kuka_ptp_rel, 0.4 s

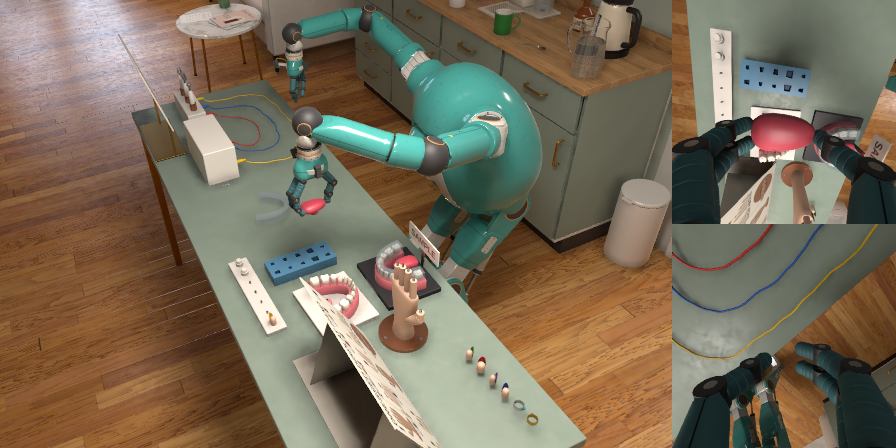R joints -25 105 53 97 104 -91 137, 403 -516 950, 1 0 -100, -56 -83 0, 25, tips 0 -22 146, 12 20 147, -12 20 147. L joints 124 63 -74 64 -79 107 -139, 603 277 1069, 0 0 -100, -98 -19 0, 63, tips 0 40 145, 12 -41 147, -12 -39 147. Torso joints 401. Base. Camera 957 1510 2039, -25 -74 -63, -94 35 -4

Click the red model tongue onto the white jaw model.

R: PTP_REL {A1 0.02, A2 -0.05, A3 0.05, A4 0.07, A5 -0.03, A6 -0.05, A7 0.05}
R: GRIP(25.5)
L: PTP_REL {A1 0.00, A2 0.07, A3 0.01, A4 0.09, A5 0.02, A6 0.00, A7 0.03}
L: GRIP(47.6)
SET_base({forward -3.7, left -14.4, turn_left -0.57})
